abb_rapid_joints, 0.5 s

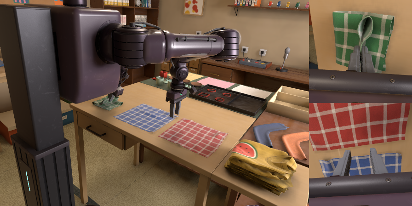R joints 93 35 -109 99 -72 -1 63, 469 -150 862, 0 0 -100, -100 0 0, 36. L joints 92 34 -122 105 -84 -20 163, 426 269 825, 8 44 -89, 0 -90 -44, 3. Torso joints 728. Base. Camera -388 -655 1332, 74 55 -39, 61 -79 6
T_ROB_R: MoveAbsJ [92.7,35.5,-109.1,99.1,-72.3,-0.8,63.0], vmax, fine, tool0;
T_ROB_R: g_MoveTo 36.1;
T_ROB_L: MoveAbsJ [91.7,34.3,-121.5,104.9,-83.7,-19.8,163.1], vmax, fine, tool0;
T_ROB_L: g_MoveTo 2.8;
Set_torso [728.1];
Set_base [0.0,0.0,0.0];

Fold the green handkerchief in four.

T_ROB_R: MoveAbsJ [92.6,35.4,-109.2,98.9,-72.1,-0.8,62.8], vmax, fine, tool0;
T_ROB_L: MoveAbsJ [91.1,31.6,-122.3,103.1,-84.1,-18.9,164.2], vmax, fine, tool0;
T_ROB_L: g_MoveTo 0.5;
Set_torso [729.1];
Set_base [0.0,-0.1,0.0];
